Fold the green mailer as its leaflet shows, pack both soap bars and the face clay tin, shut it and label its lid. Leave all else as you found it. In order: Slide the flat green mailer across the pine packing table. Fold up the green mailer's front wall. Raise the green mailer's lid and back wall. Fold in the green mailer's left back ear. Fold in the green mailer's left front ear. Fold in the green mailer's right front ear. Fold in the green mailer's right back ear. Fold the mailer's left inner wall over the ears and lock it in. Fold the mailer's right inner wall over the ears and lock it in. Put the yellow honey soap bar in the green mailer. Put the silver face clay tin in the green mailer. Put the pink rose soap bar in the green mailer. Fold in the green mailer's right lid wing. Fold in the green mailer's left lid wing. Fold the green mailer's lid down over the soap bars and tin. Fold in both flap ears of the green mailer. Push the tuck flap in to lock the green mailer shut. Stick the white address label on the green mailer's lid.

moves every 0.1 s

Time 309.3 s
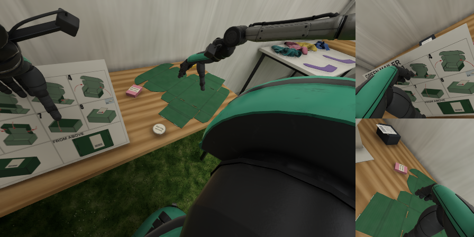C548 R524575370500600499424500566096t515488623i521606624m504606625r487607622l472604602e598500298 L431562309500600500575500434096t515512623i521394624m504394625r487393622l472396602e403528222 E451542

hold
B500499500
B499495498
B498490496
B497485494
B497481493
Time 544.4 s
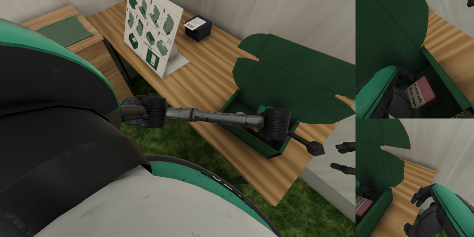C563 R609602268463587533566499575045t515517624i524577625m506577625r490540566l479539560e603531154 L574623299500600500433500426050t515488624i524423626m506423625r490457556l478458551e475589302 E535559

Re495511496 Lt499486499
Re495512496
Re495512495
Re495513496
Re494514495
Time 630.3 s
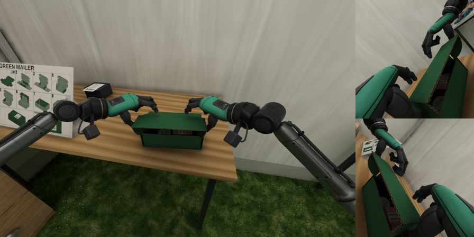C537 R517571345467583545438446556073t515503625i523591625m506591625r490541566l479539560e600582256 L473571348539583539431555453072t515497624i524410625m506410626r490460566l479461559e388566254 E500521

R499503500499500497500 L502503499499500504500
R499503500499500496500 L502503499499500504500
R498503499499500496500 L501503499499500504500
R498504499498500497500t501501500 L501503500499500503500
L501502500500500502500
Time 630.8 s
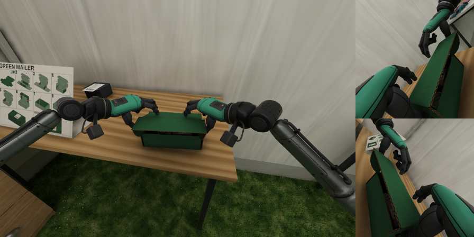C537 R517573345472586542434451557072t516503625i523591625m506591625r490541566l479539560e599581258 L473573348534586538427549453072t515497624i524410625m506410626r490460566l479461559e389566256 E500521

Rt501500499
Lt500499501
hold
Rt500501500
L500500499
hold
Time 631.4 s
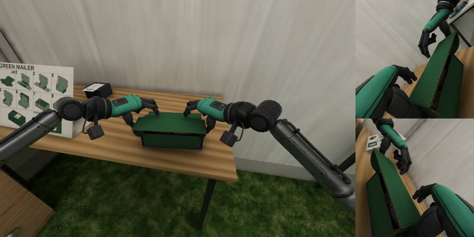C537 R517574345472586542434451557073t515503624i523591625m506591625r490541566l479539560e599581258 L473573348533586538427549453072t515497625i524410625m506410626r490460566l479461559e389566256 E500521

R501500499500500499500 L499500500t500499499
R502500499 L498500500
hold
R502500500t501501501 L499500499t501499500
L499500499
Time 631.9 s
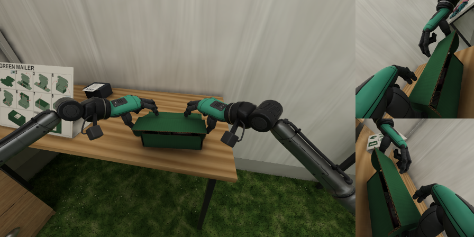C537 R518574344473587542434452557073t515503624i523591625m506591625r491541566l479539560e600581258 L473573347534586538427549453072t515497624i524410625m506410626r490460566l479461559e388566255 E500521

R502500500 L498500500
L498500500500500501500
R501500499
hold
hold
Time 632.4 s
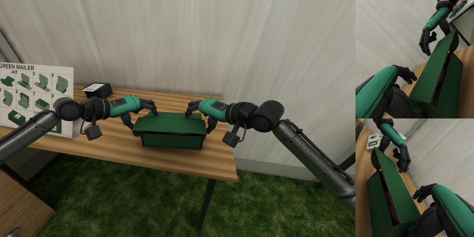C537 R518574344473587542434452557072t515504625i523591625m506591625r490541566l479539560e600581257 L472574347533587538426549453072t515496624i524410625m506410626r490460566l479461559e388565255 E500521

Lt501500500
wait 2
R501499500t500500499
R502500500
L500500499500500499500
L500501499t502501501
R500501499 L500502500
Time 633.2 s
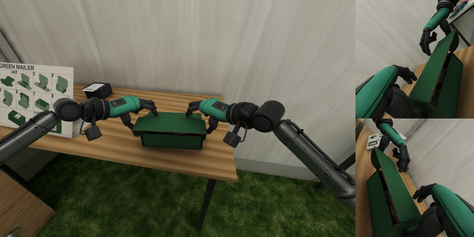C537 R519574344473587542434452557073t515503624i523591625m506591625r491541566l479539560e600581257 L472574347534586538427549453072t515497624i524410625m506410626r490460566l479461559e388566255 E500521

L500502500
R500502500
Rt501500501 L500501499500500499500t500499500
R500502499 L500502499
R500501499
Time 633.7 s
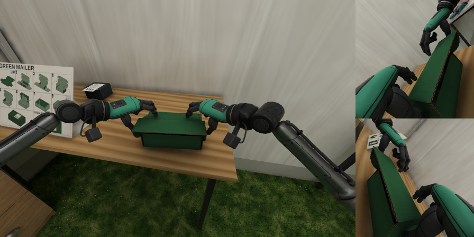C537 R519575344473587542434452557073t515502624i523591625m506591625r490541566l479539560e601581257 L472575347534586538427550453073t515498625i524410625m506410626r490460566l479461559e388566254 E500521

L500500500t500498499
hold
hold
R500502499500500501500 L500502500
R500505499501500502500t500501500 L500505499500500499500e498499497
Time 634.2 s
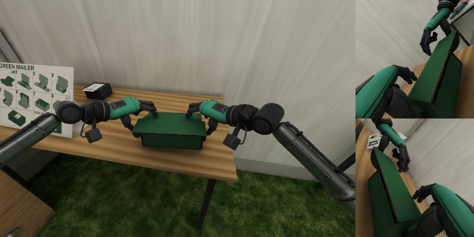C537 R519576344472586542434451557073t515503625i523591625m506591625r490541566l479539560e601581256 L472576347534586538427550453072t515497624i524410625m506410626r490460566l479461559e388566254 E500521

R500507499501500502500 L500507499500500498500
R501508499501500502500 L499507499501500498500
R501508499501500502500 L499508499501500498500
R501508499501500503500 L499508499501500497500
R500508499501500503500 L499508499500499497500t500499501
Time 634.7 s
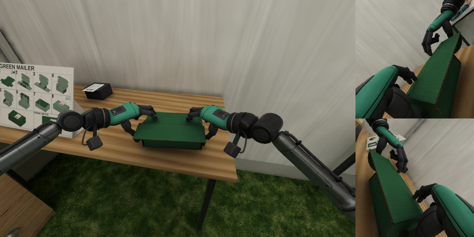C537 R519580344469584544437447556073t515503625i523591625m506591625r490541566l479539560e602583252 L471580347538584539430554453072t515497624i524410625m506410626r490460566l479461559e387567252 E500521

R501508499501500503500t501501499 L499508499500499497500
R501508499501500502500 L498507499501500498500
R502507499501500502500 L497506500501500498500t501500500
R503505499 L496504500
R504503500 L496503500
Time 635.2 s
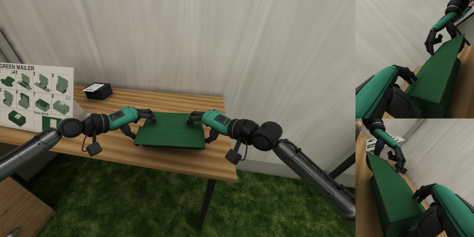C537 R520583343466582545438444556073t515504624i524592625m506591625r491541566l479539560e603585249 L470583347541582540432556453072t515496625i524409625m506410626r490460566l479461559e387569249 E500521

R504503500t500499501i500498500 L496503500
R504503500i500497500 L496503500
hold
L499500500
Ri500497501
hold
L500500500
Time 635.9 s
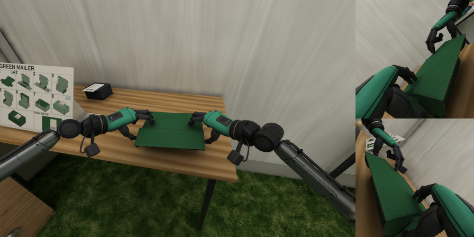C537 R521584343466582545439444556073t515503625i524591626m506591625r490541566l479539560e604584248 L469584347541582540432556453072t515497625i524409625m506410626r490460566l479461559e386569249 E500521

R501503500500500501500i500497500 L499502500
R502506500501500502500 L498505501500500498500
R503508501501500503500 L498508502500500497500
R503508501 L498508502501500497500
R503509501501500502500 L498507501501500498500
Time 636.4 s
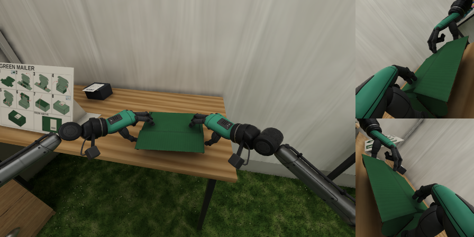C537 R522586344463581546441441555073t515503625i524590625m506591625r490541566l479539560e604585246 L468586348543581540434559454072t515497625i524410625m506410626r490460566l479461559e387571248 E500521

R503509501501500503500 L498508501501500498500
R503508501 L498508501500500497500
R502507501501500502500 L498507501500500497500
R501504501 L499504501
Ri499498500
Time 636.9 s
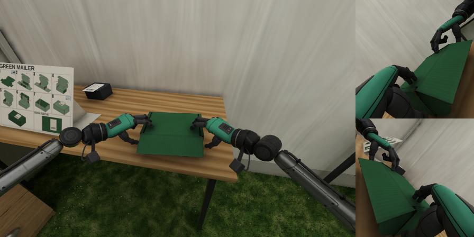C537 R523590344460578547443438554073t515503625i524590625m506591625r490541566l479539560e605586243 L467590348547578541436562454072t515497625i524410625m506410626r490460566l479461559e388574246 E500521

hold
hold
R499498500495505498500 L501497500496496503500
R499496501491510496500 L502494501492491506500
R500494501488513495500i499498500 L501493501489488507500
R501493501487514494500 L501493501489487507500
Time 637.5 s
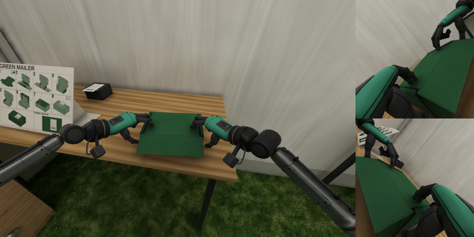C537 R523589344468585543447447566073t515503625i524590625m506591625r490541566l479539560e601588246 L467589348537585537437552442072t515497625i524410625m506409626r490460566l479461559e386568249 E500521

R501492501487514494500 L500493501488486507500
R500493500488514494500 L500493501488486507500
R500493499488514494500i500501500 L500493501488486507500
R498493499488514494500 L501494500489486508500
R496493499488514494500i501502500 L504494499489486507500
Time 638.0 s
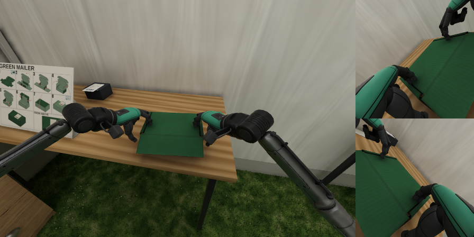C537 R524586344487595527462470587072t515503625i523589625m506591625r491541566l479539560e592588257 L467586348517595525450530419072t515497625i524410625m506409626r490460566l479461559e389566256 E500521

R493494499488514495500 L507494498489485506500
R491495499489515496500 L509495498490485506500
R489496499491516496500 L511496498492485506500
R485498498496517496500e477493520 L515498497496483504500e519499521
R483500498500517496500 L517500496499482503500
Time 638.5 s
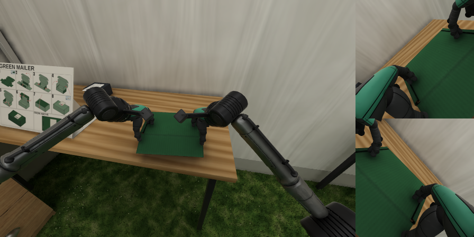C537 R520584343498599513484487598073t515503625i524591625m506591625r491541566l479539560e579585269 L470584347503599513470513406072t515497624i524410625m506409626r490460566l479461559e399566268 E500521

R486501498500513497500 L514502496500486503500
R491502499499508498500 L509502498500492502500
R497503500 L504504499
R499504500 L501505499
R500506500503500500500m501499500 L500506499502500500500m501501500
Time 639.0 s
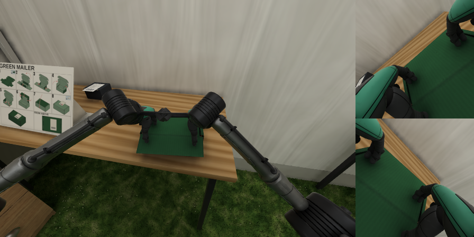C537 R515585342505599512501487599074t515503625i524591625m506591625r490541566l479539560e574584272 L475584346498599514487513402073t515497624i524410625m506408625r490460566l479461559e404567272 E500521

R500507499506499501500 L500508499504500499500
R500508498508499501500 L500509498507501498500
R500508499509499501500 L500509498508502498500
R500509499510499501500 L499510499510502498500t500501500m501502500
R500510499511498501500 L499510499511501497500m501503500
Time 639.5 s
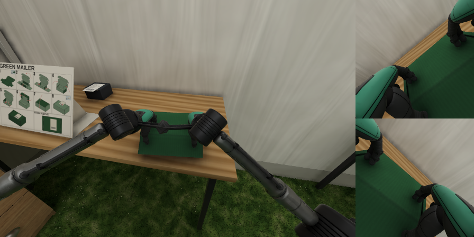C537 R515586342503596528501472596073t515503625i524591625m506591625r491541566l479539560e578588267 L475586346501596528487528405072t515496624i524410625m506408625r490460566l479461559e400570266 E500521

R500510499512498501500 L499511499512501497500
R501511500513498501500m501498501 L499512500513502497500
R501511501515498501500 L499512501514502497500t500502500
R501511501515498501500 L499512501514501497500m499501500
R500511502514498501500 L499512501513501497500m499501501
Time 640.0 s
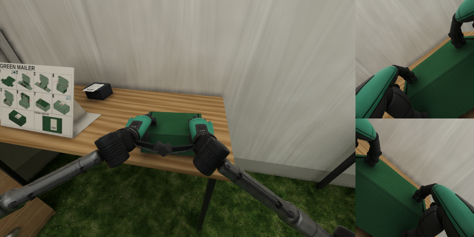C536 R515589343500586551500449586073t515503624i524591625m507591626r490541566l479539560e585592259 L475589346507586550488551415073t515498624i524410625m507409625r490460566l479461559e395575258 E500521

R500510502512499500500 L499511502512502498500
R501508502507499500500 L499509502507501499500
Rm500499499
Rt501500499
Rm499498499 Lt501499500
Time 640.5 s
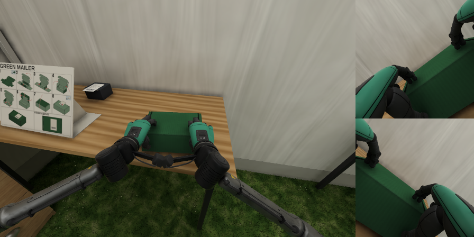C536 R515590343499580560500440580073t515502624i524591625m507591625r491541566l479539560e587593255 L475590346510580560489560421074t515498624i524409625m506408626r490460566l479461559e394577254 E500521

L499505503500501500500m500503499
R501504502501497502500t500501500 L499505503500503498500
R502504502501495505500t500501501 L498505503500505495500e491493494
R503504502501493507500 L497505503500507493500t501498501m500503500
R503505503502493507500m500498501 L497505503500507493500
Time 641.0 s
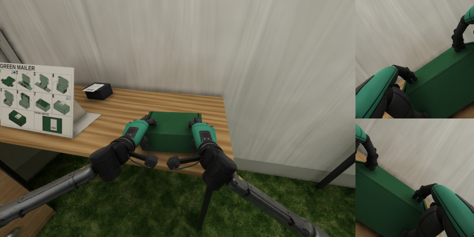C536 R515590343489578561498438579074t515502624i524591625m506591625r490541566l479539560e591592252 L475590347520578559487562423074t516498624i524409625m506409625r490460566l479461559e391575252 E500521

R502506503504495505500 L498506503503505494500t500497501
R501507503505497502500 L499508503505503496500m500504500
R501507503507498501500e506500492 L500508503506502498500
R501508503507498500500e505501492 L500508503507502499500t500498500i500502500m500503500
R501508503506498500500m500497500 L500509503507501499500t500495500i500504500m500505500r500499498l500500498
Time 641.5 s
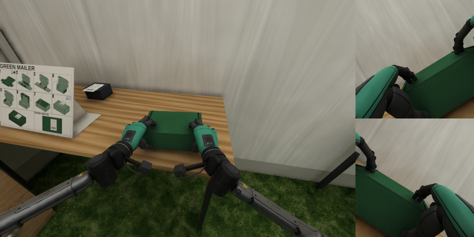C537 R516592344483570569498430571073t515503624i524591625m506592626r491541566l479539560e595592248 L475591347527570566488570430071t516495625i524410625m506408625r490460566l479461559e390577247 E500521

R500507502506498500500 L499508503506501499500r500500497
R500506502506499500500 L499508503505501499500m500504500r500500497l501500497
R500506502505499500500m501496500 L500508503505501499500t499500500i500502500m500503500r500500497
R500506502 Lt499502500i500501500m500502500l500499498
Rr499499500 Lt499503500r500499498
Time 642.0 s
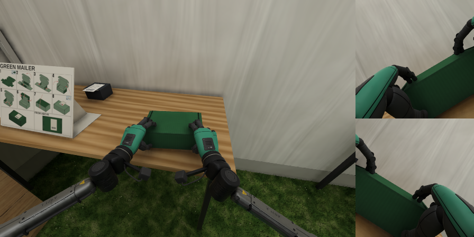C536 R516592345482564575497424565072t515503624i524591625m507590626r490541566l479539560e594594245 L475592348529564571488576436070t516494625i524410625m506408625r490460561l479460555e392581244 E500521

Lm500502500r500499500
Lt499503500i500501500l500500501
Ri500497500 Lm500501500r500500502
R500502500i500491500m499500500 L500504501l501501502
R501498498i500487500 L501502500t500501500i500501500r500500502
R502491496499498500500t500507500i499497500m500497499 L502500498
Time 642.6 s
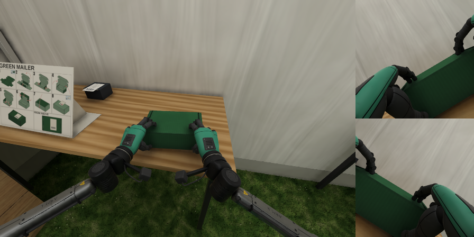C537 R516591344482565574497424565069t515503624i524584625m506590626r490540566l479539560e595594244 L475592347529564571489576436073t515497625i524410625m506407625r490459563l479461557e392581243 E500521

R503484495497497499500t500508500i499499500m500496499r500500498l500500498 L503498496t500499500m500503500
R505475498494495496500t500509500i499499500m500495500 L508498496
R506469502490493494500t500509500i500496500m500494500r500501498l500500498e519470523 L512498496t499500500i500499501m500501501r500500502l500500502
R505470508488490493500t500501500i500498500m500498500r500500501l501500501e518463529 L518499497
R503474514487489492500t500504500i501494500m500495500 L523499498
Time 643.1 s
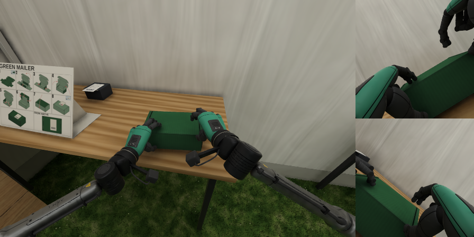C537 R518578344480576561481436574053t515514624i523581625m506584625r490540565l479539559e602582253 L481591346529565571488576436073t515497625i524409626m506409626r490459565l479461559e394583245 E500521

R499484524487489492500t500508500i500490500m500490500 L525500498m500501500r500501501
R495491532487489492500t500511500i500488500m500488500 L524500498
R492496536486489492500t500510500i500488500m500488500 L522501499e514508509
R492498537486490492500t500510500i500488500m500489500 L518501500
R492498538487490492500t500510500i500488500m500489500 L512500501
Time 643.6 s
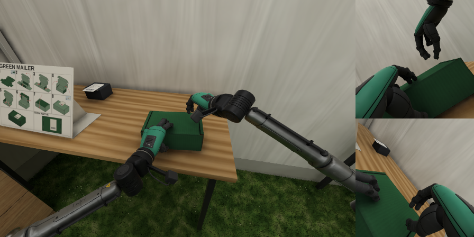C537 R515575361483591537458459581021t515528625i524563626m506566625r490540566l479539559e598568270 L492591345529565571488576436073t515497625i524409626m506409626r490460566l479461559e402588250 E500521

R492499538487489493500t500510500i500494500m500489500 L507501502
R490501539487489493500t500504500i500496500m500495500 L503501503
R488505540488490493500t500502499i500497499 L501501503t501500500
R486508539490492493500t501516494i498491497m500493497r500500498l500500499 Lm500501499
R486511536492493494500t499502500i500500499m500498500r500500501l500500501 Lr499499501
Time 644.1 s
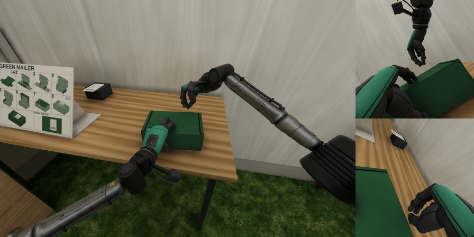C537 R510577380490598515440482578000t516542622i523553624m506555624r490540565l479539559e578555286 L494591346529565571488576436073t515498625i524409626m506410625r490460566l479461559e404589251 E500521

R486514531493494495500t500504499i500498500m500498499r501500500l500500499 L500500501
R488520525494496496500t500501500i500499500r500500497l501500497 Lm501500500
R490525518496497497500t500496501i500502501m500501501r500500501l501500500
R493529509r500500501l500500502 Lt500499500m500500501
R496528502l500500502
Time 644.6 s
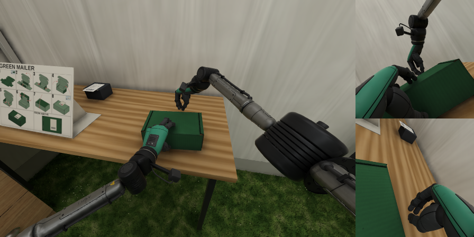C537 R505588390494600507434491575004t515538624i523556625m506557625r490540566l479539559e553546292 L494591346529565571488576436073t515497625i524409626m507409625r490460566l479461559e405589251 E500521

R498521498
R499513496
R499506496
R499503497 Lr501500500
R499500498
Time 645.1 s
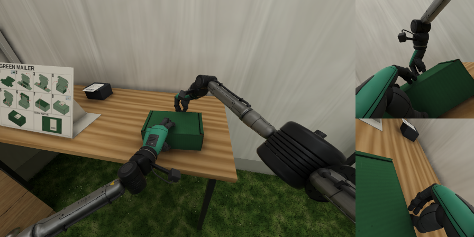C537 R504592388494600507435491575005t515537624i523556625m506557625r490540566l479539559e555551291 L494591346529565571488576436073t515497624i524409626m506409626r490459566l479461559e404589251 E500521

hold
hold
Rt501499501 L502499499
L505499498m500500499
L511498497r499500500
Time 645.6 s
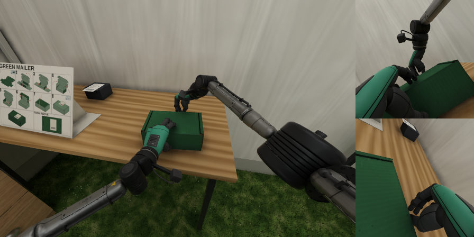C537 R504592388494600507434491575005t515537625i523556625m506557625r490540566l479539559e555551291 L495591346529565571488576436072t515497624i524409626m506410625r491460566l479461559e405589251 E500521

L515498497
L520498498
L523499498m500500501
L522500498e516505508
L517501499
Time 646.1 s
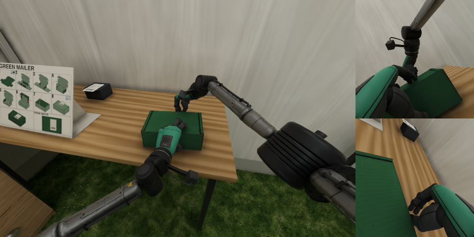C537 R504592388494600507435491575005t515537625i523556625m506557625r490540566l479539559e555551291 L505591345529565571488576436073t515497624i524409626m506409626r490460566l479461559e413592254 E500521

L510500501
Rt501499500 L505501502
L502501502
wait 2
Rt502498500 Lr501500500
hold
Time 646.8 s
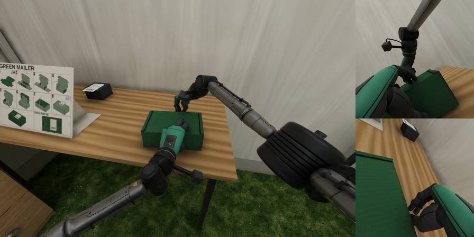C537 R504592388494600507434491575004t515538624i523556625m506557625r490540566l479539559e555551291 L507591345529565571488576436073t515498624i524409626m506409626r490460566l479461559e415593256 E500521

L500500503
L500500504t501498500r500500501
Rt501497501 L500499505
Rt501496501 L500500506
L500500507t501496500r499500502
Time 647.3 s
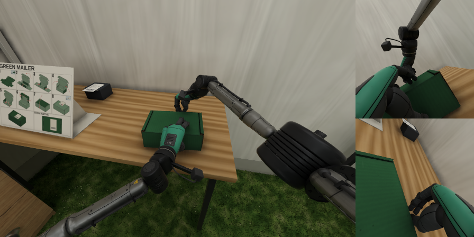C537 R504592388495600507434491575003t514538624i523556625m506557625r490540566l479539559e555551291 L508591347529565570488575436076t515501624i524409626m506409626r491460565l479461559e416593256 E500521

L500500508t501494501
Rt504495502 L500501508t501493501
Rt505494502 L500501508t501492501
Rt506493502 L500502507t500490501r500500503
Rt507493502 Lt500488501
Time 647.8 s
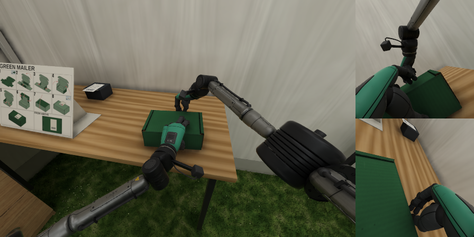C537 R505592389494600507434491575002t512539624i523556625m506557625r490540566l479539559e555550291 L508590348528565570488575435078t515503624i524409626m506409626r490460564l479461559e417593258 E500521

R500500500500500500500t507492502 L500501500500500500500t500487501r500499504
Rt508492502 Lt500486501
Lt500486501r500499504
Rt507493501 L499501503501501499500
Lt500487500
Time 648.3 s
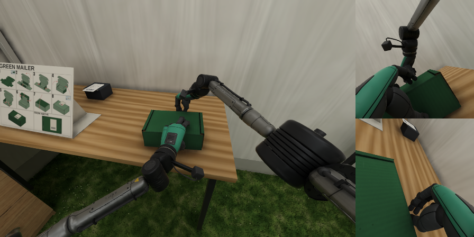C537 R505592389494600506434492575004t515538624i523556625m506557625r490540566l479539559e555550291 L508591347529565570488575435075t515499624i524409626m506409626r490460566l479461559e416593257 E500521

Lt500486500
hold
L499502505
Rt506492502 L499502507t500486501r499500502
L499502509
Rt506491502 L499502510
Rt506491502 Lt499485500
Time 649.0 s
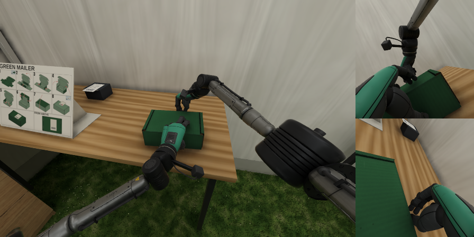C537 R505592389494600506434492575003t514538624i523556625m506557625r490540566l479539559e554550291 L508590348528565570487575435075t515499624i524409626m506409626r489460564l479461559e417593258 E500521

hold
R500500500500500500500t507490502 L500500500500500500500t499484500r500499505
L499501500
Rt507491502 L499501502501501499500t499485500
Lr501500503
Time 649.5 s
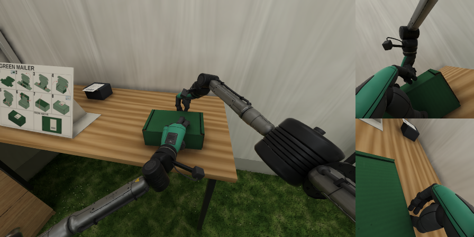C537 R506592389494600506434492574007t516534625i523556625m506557625r490540566l479539559e554549291 L508590347528565570487575435071t515495624i524409626m506409626r490460566l479461559e417593257 E500521

Rt506494501 Lt500487500
Rt505495501 Lt500488500
hold
Rt505495501 L498502505
Rt505496501 L499502506r499500502
L499502507t499489500
Rt504495501 L500502507
Rt504495501 Lr500499502
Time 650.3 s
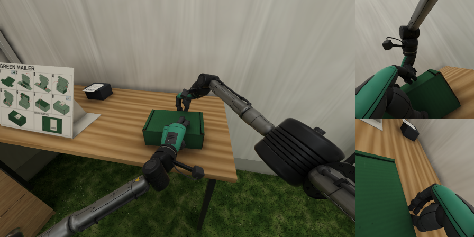C537 R506592389494600506434492574005t515537625i523556625m506557625r490540566l479539559e554549291 L508591348528565570487575435072t515496624i524409626m506409626r490460566l479461559e417593257 E500521

hold
Lt499489500
hold
Rt506494501
R498500501 L499501503t499490500
R498500503 L499500500
R499498505 L498498497r500500502
R500494506 L496494494t500493500m500502499
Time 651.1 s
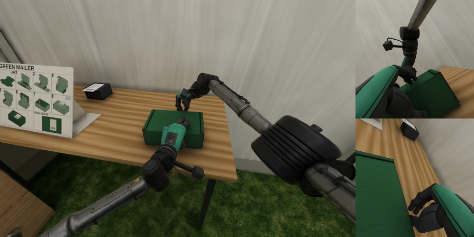C537 R506592390494600505434492574008t518534625i523556625m506557625r490540566l479539559e551547291 L508590347528565570487575435069t515493624i524409626m506409626r490459568l479461559e417593257 E500521

R502483505 L491484491t500500501i500506499m500508499r500500499
R505472503t498502499 L484475490t500504500i500510500m500512500
R507464497t496504499 L475471493t500505500i500511500m500512501e476485499
R507461490501500501500t495504499 L469472497501499500500i500512500m500512500r500500499e472482498
R505472480501499501500t497503500e546513498 L465480502501497500500i500512500m500512500e474484494
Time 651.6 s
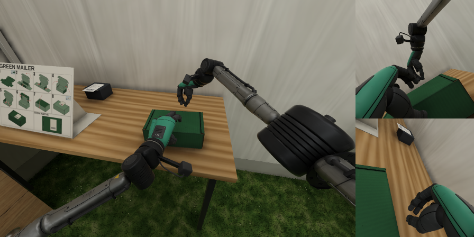C537 R508578390494600507434491574007t516535624i523556625m506557625r490540566l479539559e556543292 L498579344528564571488576436056t515494625i524422626m506425626r490459567l479461559e407588256 E500521

R502484472501498501500 L465488506501496500500i500511500m500506500e477487491
R501492464501498502500 L463493508501495501500i500506500m500505500e478488489
R501493457502498503500 L457494510502495501500t501494500i499503499m500503499e476486487
R500493451502497503500 L453494510502494501500t500500499i500501500m500501500e475483485
R500493448501496503500 L451494511502494501500t500496500i500501500
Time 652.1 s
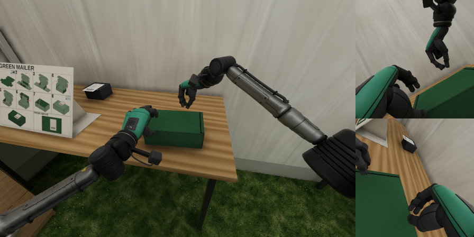C537 R509572370491599511432486572005t515537625i523556625m506557625r490540566l479539559e580553286 L476574348521563575493577437044t515492624i523433625m506433625r490459566l479461559e394580249 E500521

R500492448501496503500 L453493511502494501500t500492500
R500493449502497503500 L456495510501495501500t500486500
R500493451502497503500 L464495508501496501500t500486500
R500494457501497502500 L477497505501497501500t500493499i500503499m500503499
R500495468500498501500 L489499502t501482495i499510497m500510496r500500497l500500498
